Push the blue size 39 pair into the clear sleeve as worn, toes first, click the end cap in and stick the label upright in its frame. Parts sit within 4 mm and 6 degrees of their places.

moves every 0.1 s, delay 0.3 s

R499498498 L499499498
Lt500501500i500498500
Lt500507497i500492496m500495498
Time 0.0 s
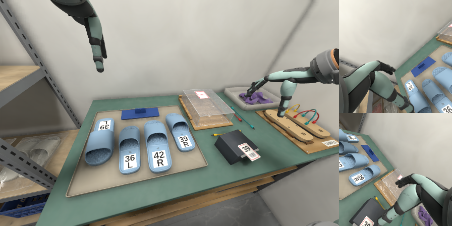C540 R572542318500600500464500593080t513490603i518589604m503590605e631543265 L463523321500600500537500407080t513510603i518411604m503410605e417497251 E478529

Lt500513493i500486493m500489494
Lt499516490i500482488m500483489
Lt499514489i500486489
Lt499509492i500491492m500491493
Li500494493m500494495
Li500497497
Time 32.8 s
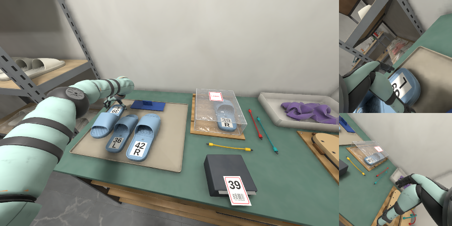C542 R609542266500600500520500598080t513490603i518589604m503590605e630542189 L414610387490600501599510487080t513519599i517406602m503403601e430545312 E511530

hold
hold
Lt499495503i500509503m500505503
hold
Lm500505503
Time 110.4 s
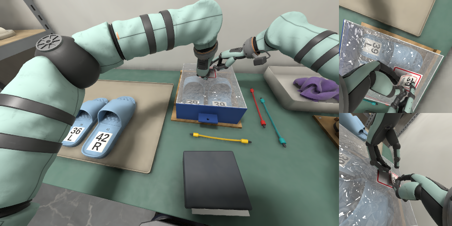C549 R551568363485598512425480564000t527566580i524593601m504533554e595539274 L535558357551542575518410539012t513473605i518450605m504448605e453523303 E511530

L498499490
L498499489
Ri498485504 L497496487
L495491484
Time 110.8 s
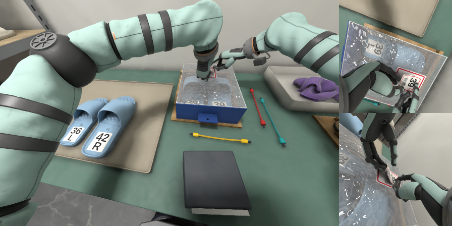C549 R551568363484598513425480563000t527566580i525594601m504533554e595539274 L534558354551542575517410539012t513473605i518449605m504448605e452522303 E511530

L493485481t500502499i500497500m500497500
Ri498485504 L490477477t500508499i500491500m500492500
L487472474t500510500i500490500m500490500
Ri498484504 L481468474i500492500
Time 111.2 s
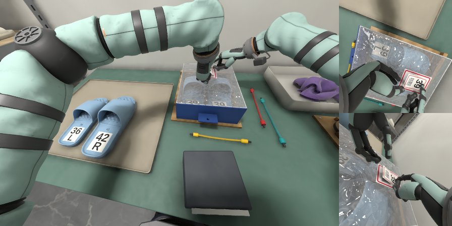C549 R551568363484598513425480563000t527566580i524593601m504533554e595539274 L533556347551542575517410539012t513473605i518448605m504448605e448520302 E511530

L475467478e477479489
L472473485t500502500e475483489
R501506498 L473481491
L476487495
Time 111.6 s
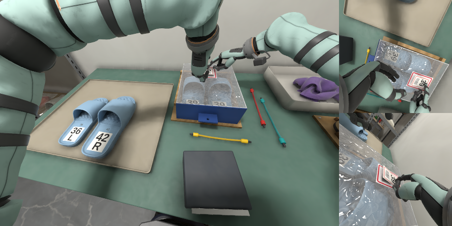C549 R551568363484598513425480563000t527566580i524593602m504533554e595539274 L525544337551542575517410539032t513482604i518438605m504438605e441512299 E511530

L481491497
Ri499484504 L489495499
hold
Ri499483504
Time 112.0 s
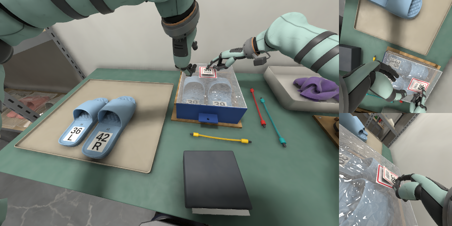C549 R551568363484598513425480564000t527566580i524593602m504533554e595539274 L514536333552542575517410539033t513484604i518437605m504438605e430506295 E511530

hold
hold
hold
Ri499483505 L501499500
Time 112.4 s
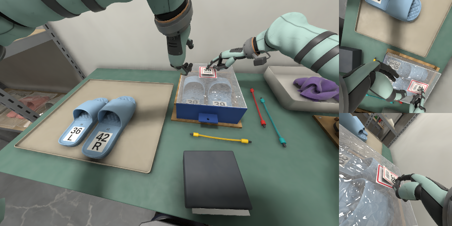C549 R551568363484598513426480564000t527566580i524593602m504533554e595539274 L512536333551542575517410539033t513484604i518437605m504438605e427506294 E511530

L502499500
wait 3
R499495500i499483504
R498486499
R497487488
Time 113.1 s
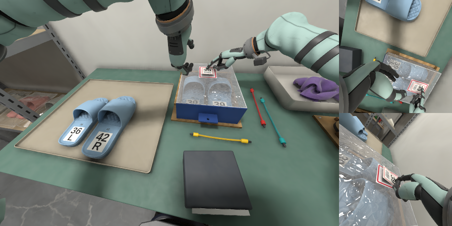C549 R551568363484598513426480564000t527566580i524593602m504533554e595539274 L513536333551542575517410539033t513484604i518437605m504438605e427506294 E511530

R496494476i500501499
R497500481i501512497
R499505492i501514497
R500510498
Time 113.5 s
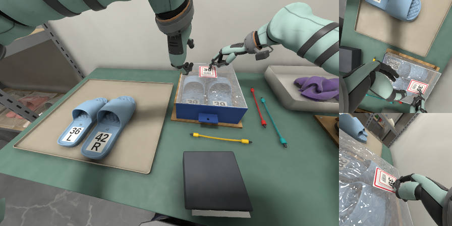C550 R550564361486598511425482564000t527566580i523577606m504533554e596536273 L513536332551543574517410540033t513484604i518437605m504438605e427506293 E511530

R501512498i500505498
R501507498i500501499
Ri499500500
Ri500498501
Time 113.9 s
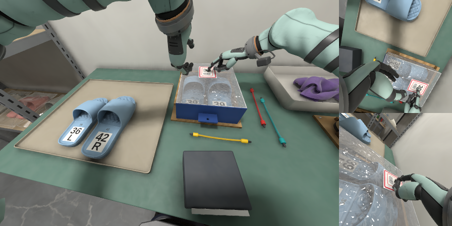C549 R549567356486598511425482564000t527566580i524590603m504533554e600537271 L513535333551542575518410539033t513484604i518437605m504438605e427506294 E511530

R498501500
R497493500i499496502
R496486499
R495487489
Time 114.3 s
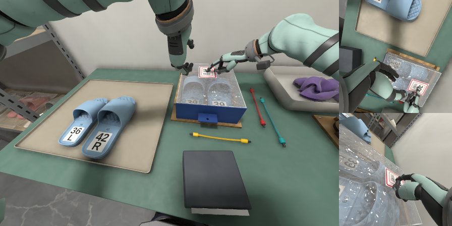C549 R550568356485598512425481564000t527566580i524595601m504533554e601538270 L513536333551542575518410539033t513484604i518437605m504438605e427506294 E511530

R495493479i500500499e510492492
R498500483
R500506493
R500511498
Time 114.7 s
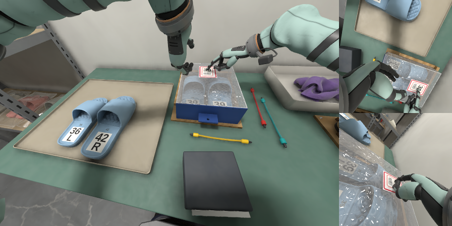C550 R549564354486598511425482564000t527566580i524591603m504533554e601535269 L513536332551543574518410540033t513484604i518437605m504438605e427506293 E511530

R501512498
R501506498i501501500
Ri501501501
hold
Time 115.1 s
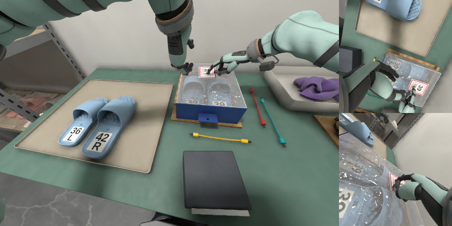C549 R548567351486598511425482564000t527566580i524592601m504533554e604535267 L513536333551543575518410539033t513484604i518437605m504438605e427506294 E511530

Ri500496502
Ri500494502
R495502500
R491501501i500494502
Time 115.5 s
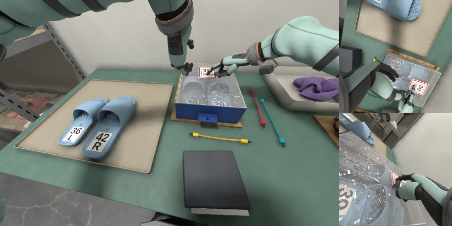C549 R549568350485598512425481564000t527566580i524596601m504533554e605537267 L513536333551542575518410539033t513484604i518437605m504438605e427506294 E511530

R489501501
R489501502
R493501506499499498500
R497503510
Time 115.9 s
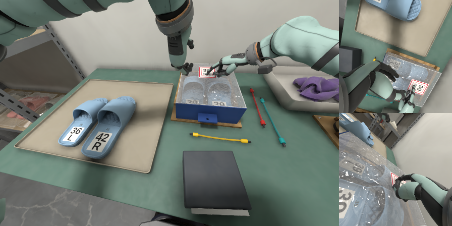C549 R547568351485598512425481564000t527566580i523592602m504533554e604536267 L513536333551543575518410539033t513484604i518437605m504438605e427506294 E511530

R499504514i501502500
R501503515i500502500
R501502514i499501500
R502502513
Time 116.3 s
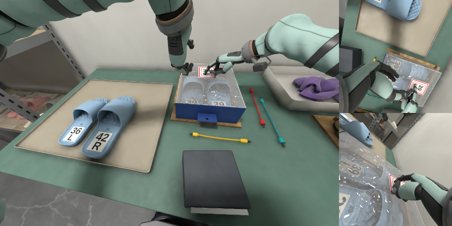C549 R545567354485598512425481563000t527566580i525589603m504533554e601537270 L513536333551542575518410539033t513484604i518437605m504438605e427506294 E511530

R503501513i498500500
R503501512
R508501506i497498501
R515501499i496497501
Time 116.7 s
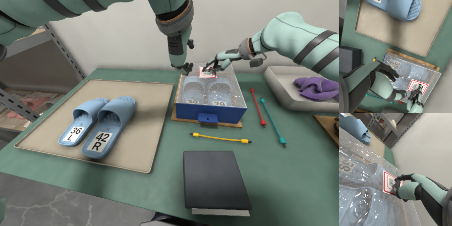C549 R546568359485598511424481563000t527566580i527594602m504533554e596538274 L513536333551543575518410539033t512484604i518437605m504438605e427506294 E511530

R519500496i496495502
R518500495i497494502
R510500491i498494502
R502500487i498493503e510497493
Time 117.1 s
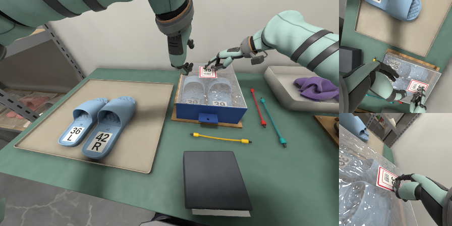C549 R550568362486598511424482563000t527566580i525596600m504533554e594539274 L513536333551542574517410539033t513484604i518437605m504438605e427506294 E511530

R499500485
R498500485i500493503
R497501485i500493502
R497501484i501493502
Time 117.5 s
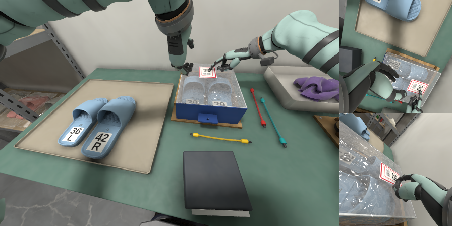C549 R554568359486598512425482563000t527566580i522595601m504533554e599538271 L513536333551543574518410539033t513484604i518437605m504438605e427506293 E511530

R497501484i501492502
R497499486i502493502
R498492490i503493503
R499484494i503493503
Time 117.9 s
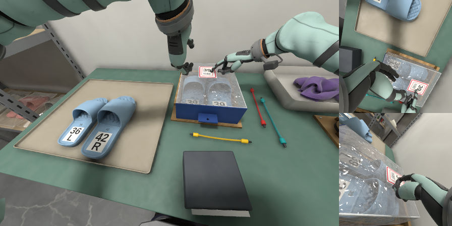C549 R553568353486598512425482564000t527566580i520594601m504533554e604537267 L513535333551543574518410539033t513484604i518437605m504438605e427506294 E511530

R503475490i503498501
R508470483i501504499
R515467475i500505498
R520466470i500504498e515483479
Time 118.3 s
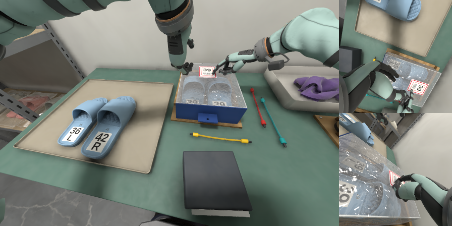C549 R552564349486598511425482563000t527566580i523587604m504533554e607535265 L513535332551543574518410539033t512484604i518437605m504438605e427506293 E511530

R520467470
R517471473
R513479480
R508486487
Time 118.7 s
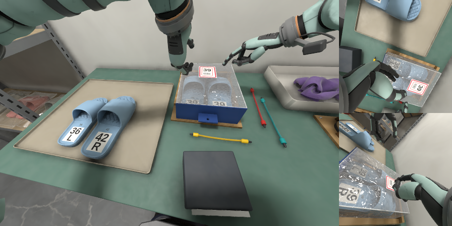C549 R559551340487598512425482563000t527566580i524591602m504533554e613528256 L513535332551543574518410539033t513484604i518437605m504438605e427506293 E511530

R503492493
hold
hold
hold
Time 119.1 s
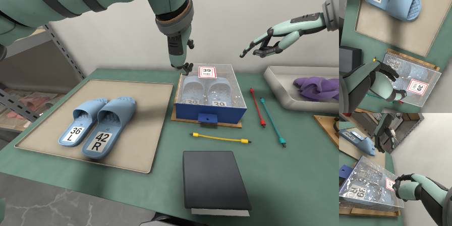C549 R565542331487598512425482563000t527566580i524592602m504533554e617525249 L513536333551543574518410539033t513484604i518437605m504438605e427506294 E511530

hold
hold
R500499500
hold
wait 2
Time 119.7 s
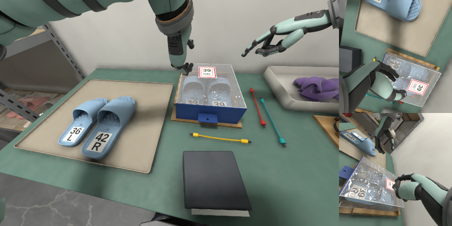C549 R565541331487598511425483563000t527566580i524592602m504533554e617524249 L513536333551543574518410539033t513484604i518437605m504438605e427506294 E511530

hold
hold
hold
hold
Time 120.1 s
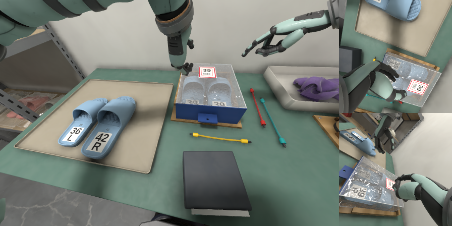C549 R565541331487598511425483563000t527566580i524592602m504533554e617524249 L513536333551543574518410539033t513484604i518437605m504438605e427506294 E511530

hold
hold
hold
hold
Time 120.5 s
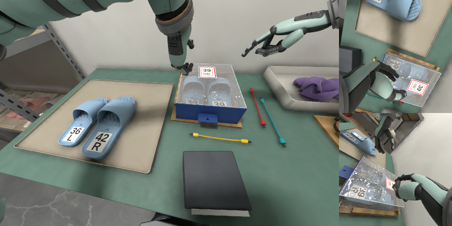C549 R565542331487598511425483563000t527566580i524592602m504533554e617524249 L513536333551543574518410539033t513484604i518437605m504438605e427506294 E511530

done
